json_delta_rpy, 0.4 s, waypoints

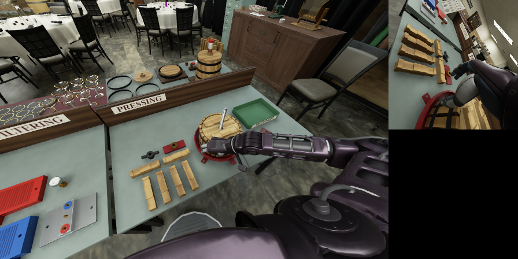R 371 -161 931, 24 5 -97, 44 88 16, 56, tips 12 5 104, 20 74 105, 5 73 105, -8 34 56, -18 33 50. Base. Head -14 52. Camera 123 -22 1447, 60 -15 -78, -25 -97 0

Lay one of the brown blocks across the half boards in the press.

{"arm": {"position": {"x": -27.0, "y": 59.1, "z": -43.9}, "rotation": {"roll": -9.9, "pitch": -8.7, "yaw": 24.2}, "grip": 0.70, "thumb": {"thumb_x": 0.1, "thumb_y": -0.7, "thumb_z": 0.0}, "index": {"index_x": 0.0, "index_y": 0.2, "index_z": 0.0}, "middle": {"middle_x": 0.0, "middle_y": 0.5, "middle_z": 0.0}, "ring": {"ring_x": 0.0, "ring_y": 0.2, "ring_z": -0.3}, "little": {"little_x": -0.3, "little_y": 0.5, "little_z": -0.6}}}
